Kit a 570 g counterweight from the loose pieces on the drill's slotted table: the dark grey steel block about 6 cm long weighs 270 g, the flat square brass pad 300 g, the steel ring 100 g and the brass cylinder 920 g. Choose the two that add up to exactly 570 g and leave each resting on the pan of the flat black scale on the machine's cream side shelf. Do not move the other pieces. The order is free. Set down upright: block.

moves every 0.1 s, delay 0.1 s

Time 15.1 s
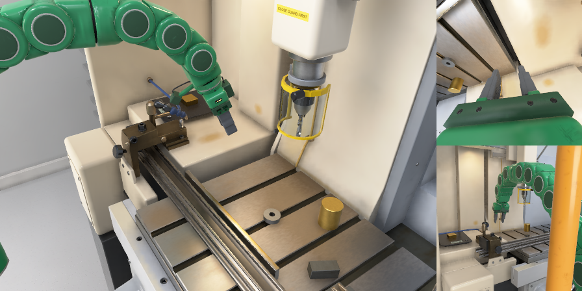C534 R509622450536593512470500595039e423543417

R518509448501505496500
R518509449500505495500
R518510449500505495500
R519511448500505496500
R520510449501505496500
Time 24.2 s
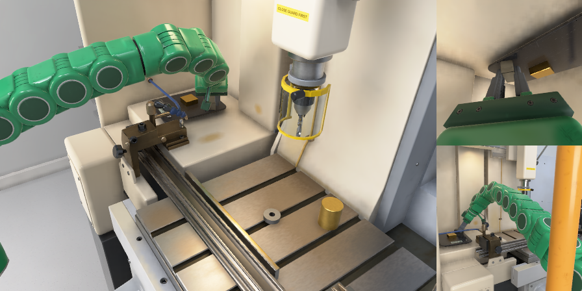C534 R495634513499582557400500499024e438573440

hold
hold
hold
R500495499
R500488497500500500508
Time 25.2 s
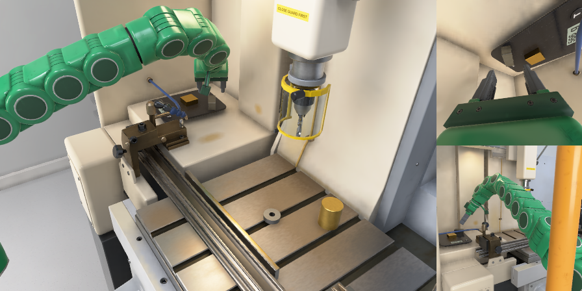C534 R495618508499582557400501498059e437567437

R497469483
R497477488
R498485492
R500492496
hold
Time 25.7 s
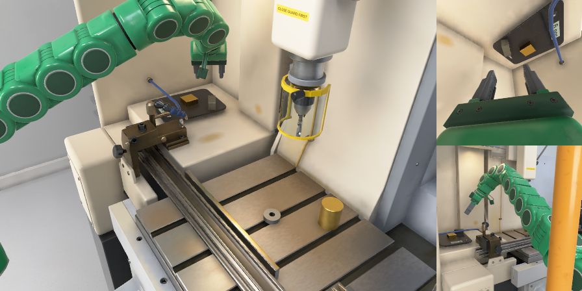C534 R494604501499582557400500498059e436560431

hold
hold
R499500499
hold
hold
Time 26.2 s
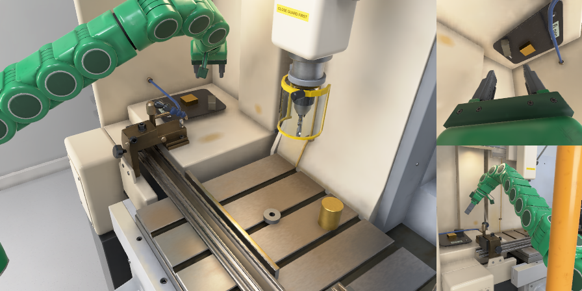C534 R494604501499582557400500498059e436560430

hold
hold
hold
hold
hold
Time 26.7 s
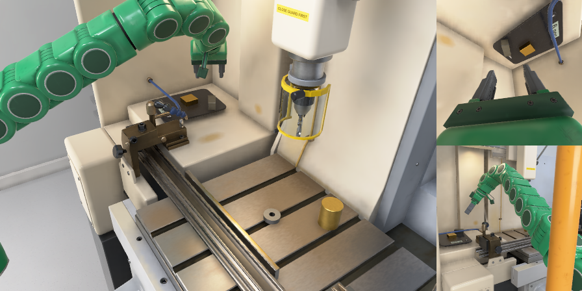C534 R494604501499582557400500498059e436560430

hold
hold
hold
hold
hold
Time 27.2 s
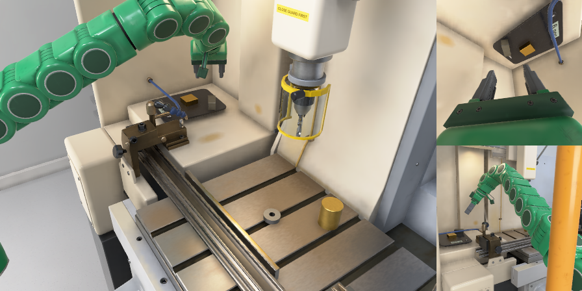C534 R494604501499582557400500498059e436560430

done
